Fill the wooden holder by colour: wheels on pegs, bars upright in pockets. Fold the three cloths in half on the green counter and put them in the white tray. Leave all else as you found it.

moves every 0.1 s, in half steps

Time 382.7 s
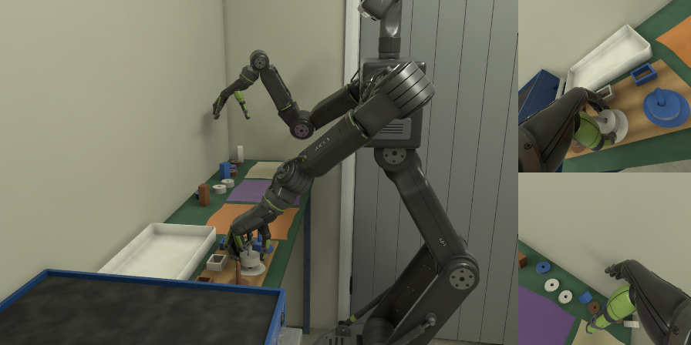C516 R470570674500600500402500519096t515488623i521606624m504606625r487607622l472604602e537583686 L489627499500600500600500498041t515483624i523428625m505427625r490457556l478458551e566528476

L504508502
L504504502
hold
L502498502t500486498i500506499m501506498
hold
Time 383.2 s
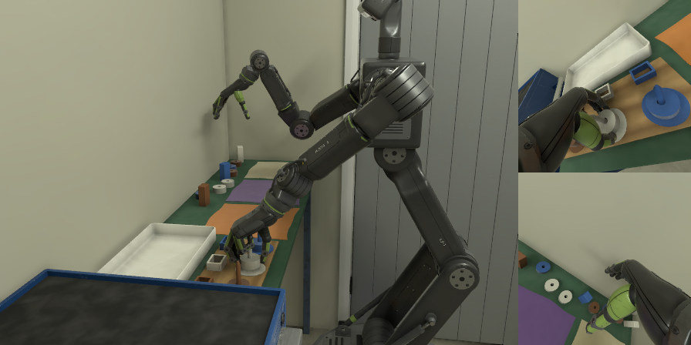C516 R470571674500600500402500519096t515488623i521606624m504606625r487607622l472604602e537583686 L489628499500600500600500498041t515483624i524428625m506427625r490457556l478458551e566529476

Lt500490499i500504499m500505499
Lt501497500i499501500m499502500
Lt501501500i499499500m499499500
Lt501503500i500496500m500497500
Lt501505500i500493500m500493500
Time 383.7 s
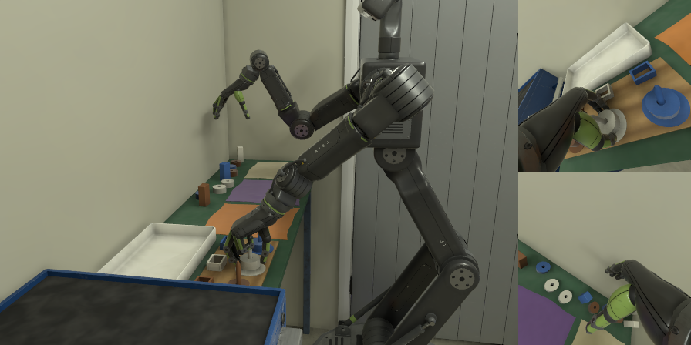C516 R470571674500600500402500519096t515488623i521606624m504606625r487607622l472604602e537583686 L489628499500600500600500498045t514485624i523426626m505425626r490457556l478458551e566529476

Lt501512500i500486500m500487500r500501502l500501501
Lt500507500i500489500m500490500r500502506l501502505
Li500494500m501494500r500502504l500502504
Lt500499500r500503504l501502506
Lr500501505
